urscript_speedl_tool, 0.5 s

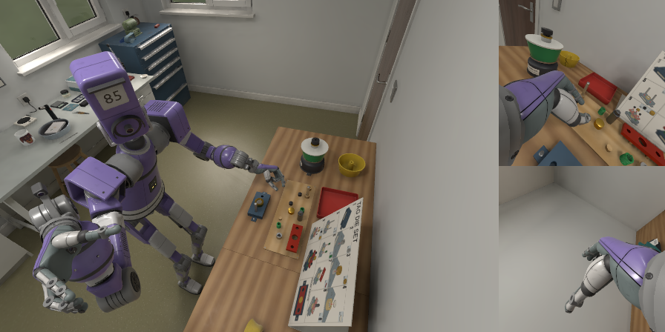R -278 381 170, 98 -16 -14, -15 -8 -99, 96, tips 15 -12 123, 21 106 124, 4 106 125, -13 107 122. L 76 912 735, 43 60 -68, -84 0 -54, 12, tips 15 -28 125, 15 -66 125, 7 -43 74, -10 -40 66. Base. Camera 1009, -5 72 69, 100 7 0

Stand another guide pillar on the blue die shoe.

speedl(in_tool([0.000, 0.000, 0.000, 0.00, 0.00, 0.00]), a=5) # right
rq_move(0) # right
set_thumb([0.000, 0.000, 0.000]) # right
set_index([0.000, 0.000, 0.000]) # right
set_middle([0.000, 0.000, 0.000]) # right
set_ring([0.000, 0.000, 0.000]) # right
speedl(in_tool([0.026, -0.196, 0.070, -0.07, 0.05, 0.04]), a=5) # left
rq_move(223) # left
set_thumb([0.000, 0.000, 0.000]) # left
set_index([0.000, 0.000, 0.000]) # left
set_middle([0.000, -0.002, 0.002]) # left
set_ring([0.000, 0.000, 0.000]) # left
set_base([0.000, 0.000, 0.000])
